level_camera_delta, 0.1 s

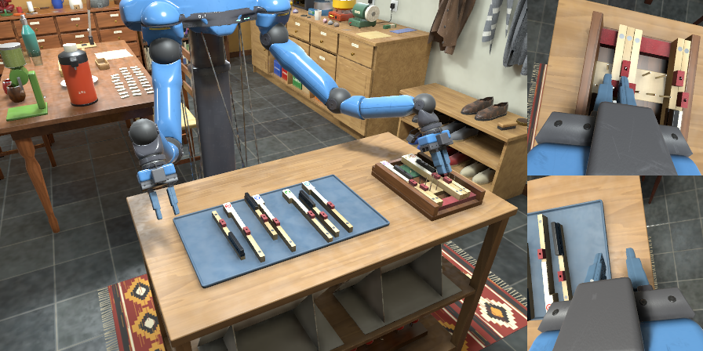R -269 647 874, 27 79 -55, -90 0 -44, 34. L 570 698 1148, 26 79 -56, -91 0 -41, 13. Base. Camera 775, -1 52 85, 100 2 0

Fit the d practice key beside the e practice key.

R500500500 L500500500500500500487 B500500500
